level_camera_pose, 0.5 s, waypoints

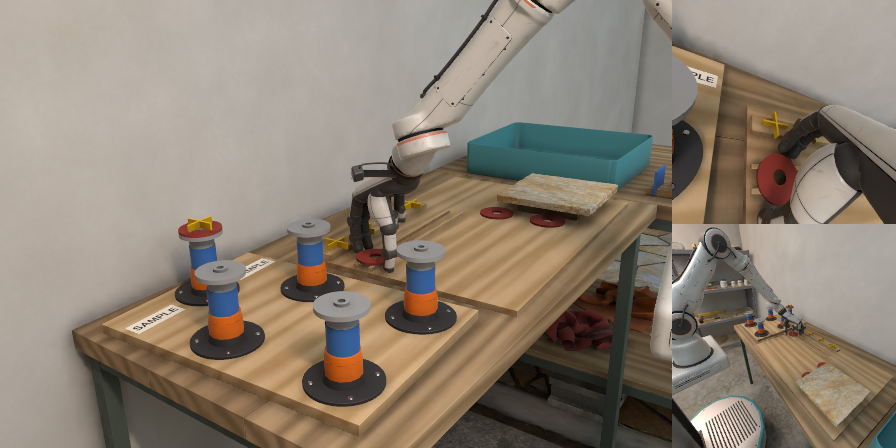R 57 502 1224, -1 100 0, -40 -1 92, 89, tips 22 11 177, 33 121 178, 9 122 178, -14 57 94, -30 56 84. Base. Camera 1355, -1 34 94, 100 4 0
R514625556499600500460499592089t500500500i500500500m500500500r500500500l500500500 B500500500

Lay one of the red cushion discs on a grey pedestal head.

R514626556500600500460500592064t500507500i500491500m500493500l501500500
